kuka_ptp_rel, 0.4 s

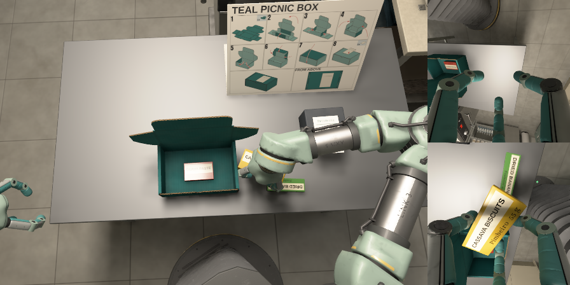R joints 93 69 -106 136 -128 96 93, 333 -308 139, 0 0 -100, -57 82 0, 62, tips 0 -49 147, 27 19 146, -29 19 146. L joints 106 42 -100 90 -100 100 106, 535 205 288, 0 -20 -98, 0 98 -20, 60, tips 0 38 147, 33 -19 147, -33 -19 147. Torso joints 464. Base. Camera 278 -121 1016, 22 -14 -97, -54 -84 0

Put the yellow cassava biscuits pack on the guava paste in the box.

R: PTP_REL {A1 -0.63, A2 -16.78, A3 1.65, A4 -10.43, A5 3.07, A6 -0.93, A7 -5.71}
R: GRIP(47.0)
L: PTP_REL {A1 -0.15, A2 0.10, A3 0.02, A4 0.23, A5 -0.07, A6 -0.19, A7 0.20}
L: GRIP(60.6)
SET_torso({t1 1.6})
